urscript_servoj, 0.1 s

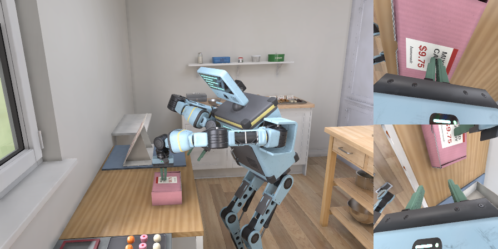R joints 141 12 -102 132 -99 96 52, 383 -63 960, 49 -22 -84, 77 -35 54, 60. L joints 126 -3 -108 57 -74 79 -57, 588 -33 887, 1 0 -100, 91 -41 1, 5. Torso joints 383. Base. Camera 1082 1252 1567, -43 -86 -27, -89 45 -3
servoj([2.4586, 0.2162, -1.7878, 2.2995, -1.7263, 1.6689, 0.9079]) # right
rq_move(116) # right
servoj([2.1958, -0.0507, -1.8797, 0.9939, -1.2978, 1.3708, -0.9932]) # left
rq_move(244) # left
set_torso([0.383])
set_base([0.000, 0.000, 0.0000])

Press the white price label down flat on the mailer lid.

servoj([2.4597, 0.2153, -1.7863, 2.3012, -1.7248, 1.6700, 0.9101]) # right
servoj([2.2124, -0.0364, -1.8734, 1.0261, -1.2930, 1.3796, -0.9777]) # left
rq_move(238) # left
set_base([0.000, 0.000, -0.0001])
